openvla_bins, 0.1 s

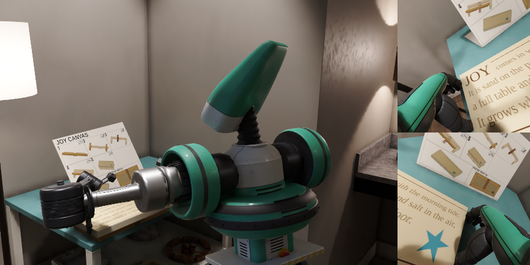R -159 260 1648, -9 98 15, -70 -17 70, 76, tips 9 3 124, 18 95 125, 4 93 125, -12 95 122, -28 94 107. L -402 321 1378, 6 95 31, 80 15 -59, 75, tips 10 -4 124, 18 -93 125, 4 -94 125, -13 -94 122, -27 -95 107. Base. Camera 676, 1 -97 -23

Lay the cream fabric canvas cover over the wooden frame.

128 130 129 128 128 128 194 128 127 128 128 129 128 128 128 128 128 128 128 128 128 128 128 130 129 128 128 128 207 128 128 128 128 128 128 128 128 128 128 128 128 128 128 128 128 128 128
